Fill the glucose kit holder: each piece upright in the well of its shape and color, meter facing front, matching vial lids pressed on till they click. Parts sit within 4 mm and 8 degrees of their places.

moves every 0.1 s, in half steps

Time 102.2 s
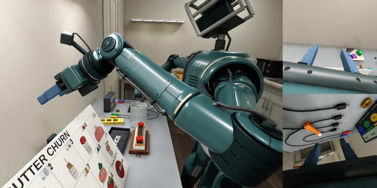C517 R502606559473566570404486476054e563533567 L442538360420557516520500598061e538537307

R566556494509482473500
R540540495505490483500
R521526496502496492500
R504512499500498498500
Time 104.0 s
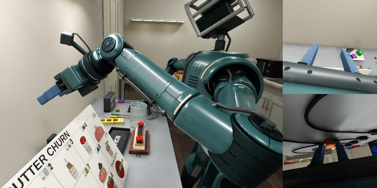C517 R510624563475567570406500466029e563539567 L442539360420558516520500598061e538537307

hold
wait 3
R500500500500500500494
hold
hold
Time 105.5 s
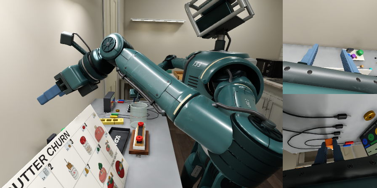C517 R493607556489581558401499483016e558534566 L442539360420558516520500598061e538537307

R409450432464530497500
R416454419464530499500
R422458406464528499500
R428464399463526501500
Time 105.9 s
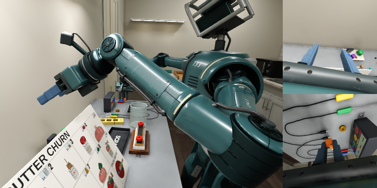C517 R475597538501593536400499505016e541530558 L442539360420558516520500598061e538537307

R431470391465526503500e436488453
R436472388467524504500
R439474382466522506500
R442480379466522506500
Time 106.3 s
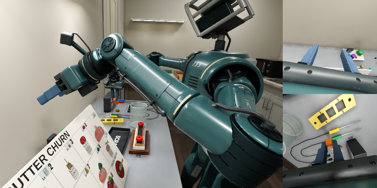C517 R462591514502599511403499523016e527529547 L442539360420558516520500598061e538538307

R444484379468522508500
R444484377468522508500
R446488376468520510500
R446490376467518512500
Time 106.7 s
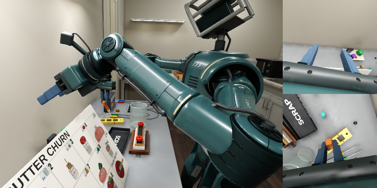C517 R450588488496599488407501538016e518532536 L442539360420558516520500598061e538538307

R446492378469518514500
R444494377469518514500
R440498377466518516500
R438500378466518520500
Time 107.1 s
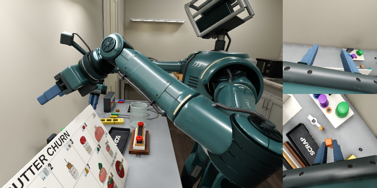C517 R438587461483592466413502549016e511536524 L442539360420558516520500598061e538538307

R432504385465518524500
R429508395466516526500
R435516414471514523500
R447518435478510520500
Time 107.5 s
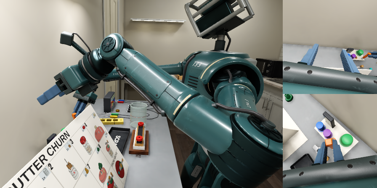C517 R425589441465579449419502558016e507543512 L442539360420558516520500598061e538538307

R466516463487506516500
R481512484494504509500
R492508498
R498504500
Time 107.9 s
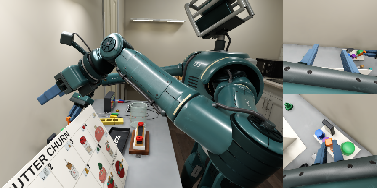C517 R421592437460574447420500560016e507547507 L442539360420558516520500598061e538538307

hold
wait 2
R502502500
R502506500
R500510500
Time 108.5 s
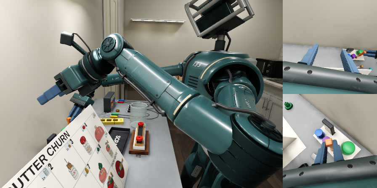C517 R422593437460574447420500560016e507547508 L442539360420558516520500598061e538538307

R500510500
R500508500
R500508500
R500510500
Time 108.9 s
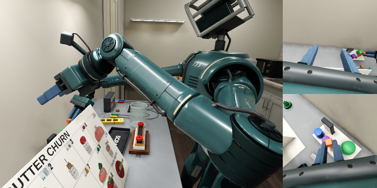C517 R422594437460574447420500560016e507548507 L442539360420558516520500598061e538538307

R500512500
R500512502
R500512500
R500510500
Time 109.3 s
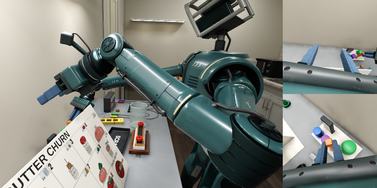C517 R422597437460574447420500560016e507549507 L442539360420558516520500598061e538538307

R500512500
R500512500
R502512500
R500510500
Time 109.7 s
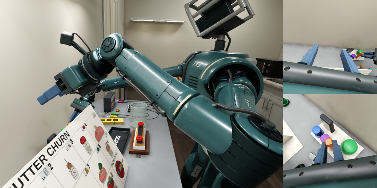C517 R422599437460574447420500560016e507551506 L442539360420558516520500598061e538538307

R500512500
R500512500
R500510500
R500506500
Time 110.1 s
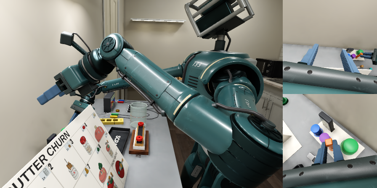C517 R422602437460574447420500560016e508552506 L442539360420558516520500598061e538538307

hold
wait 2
R500502500
R500508500
R500510500
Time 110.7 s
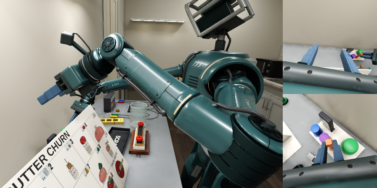C517 R422602437459574447420500560016e508552506 L442538360420557516520500598061e538538307

R500500500
hold
hold
hold
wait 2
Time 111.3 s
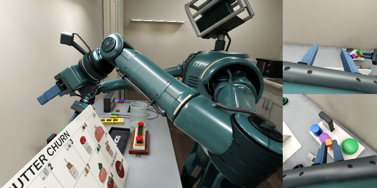C517 R422602437460574447420500560016e508552506 L442539360420558516520500598061e538538307

R500500500500500500510
R500498500500500500508
hold
R500496500
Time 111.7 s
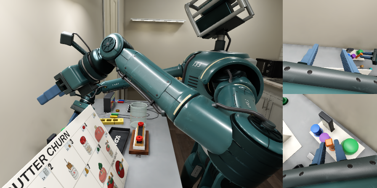C517 R422602437460574447420500560024e508552506 L442539360420558516520500598061e538538307

R503492505
R506488509
R509474516
R514456521500500500513
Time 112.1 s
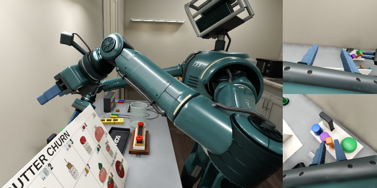C517 R423599439460574447420500560024e508551509 L442539360420558516520500598061e538538307

R513434529
R509420536500500500538
R497410546
R487412559500500498540
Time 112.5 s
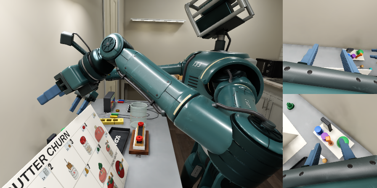C517 R424583446459574447420499561053e509543518 L442539360420558516520500598061e538538307

R481434566
R479460567500500500528
R484486554
R487498536
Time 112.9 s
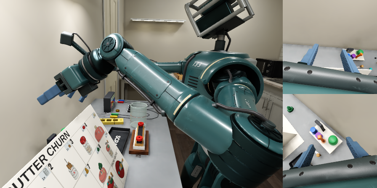C517 R420573460459575447421500561089e510539522 L442539360420558516520500598061e538538307

R495504515
hold
hold
hold
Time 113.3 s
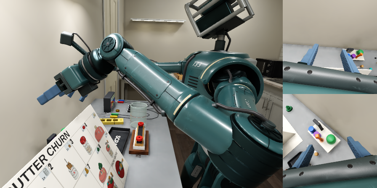C517 R420573462460575447420500561090e510539522 L442539360420558516520500598061e538538307

hold
hold
hold
hold
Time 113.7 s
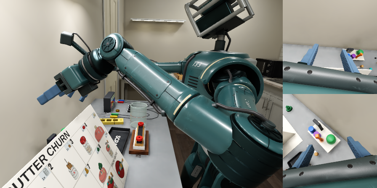C517 R420573462459575447421500561090e510539522 L442539360420558516520500598061e538538307

hold
hold
hold
hold
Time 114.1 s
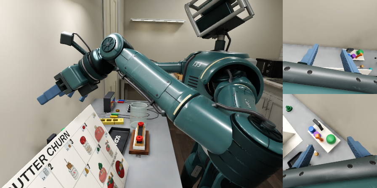C517 R420573462459575447421500561090e510539522 L442539360420558516520500598061e538538307

done
